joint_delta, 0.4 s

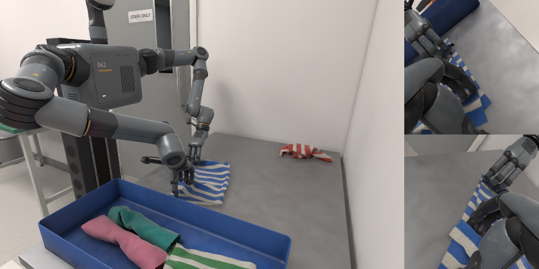R joints 59 55 -83 107 106 -42 -60, 442 -50 817, 0 4 -100, -28 96 4, 62, tips 17 2 123, 27 81 125, 6 81 125, -16 81 121. L joints 73 82 -117 130 86 -10 -32, 374 174 817, 1 -3 -100, -18 98 -4, 61, tips 17 -5 123, 27 -82 125, 6 -83 125, -16 -81 121. Torso joints 690. Base. Camera 855 -632 1260, -46 83 -32, 88 48 0

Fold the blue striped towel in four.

R503519511516511489500472t501524500i499488499m500492499r501493500 L516528508520550478458496t500495500i500499500m500499500r500497500 B500500500
